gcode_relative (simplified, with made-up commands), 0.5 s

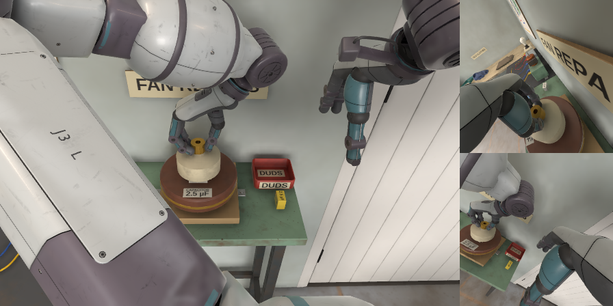R 507 57 1119, 0 0 -100, 100 0 0, 119, tips 21 -14 152, 30 130 154, 6 130 155. L 642 311 966, 1 0 -100, 6 -100 0, 22, tips 21 -36 153, 34 -81 155, 9 -77 154. Base. Camera 75 273 1432, 75 -5 -65, -3 -100 4

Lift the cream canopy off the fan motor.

T2 G91 G1 X-0.4 Y-1.0 Z1.4 A-0.1 B0.1 C0.4 S7.1
T2 M100 (thumb) -0.4 -2.9 -1.1
T2 M100 (index) -0.4 1.2 0.1
T2 M100 (middle) 0.5 0.1 -0.1
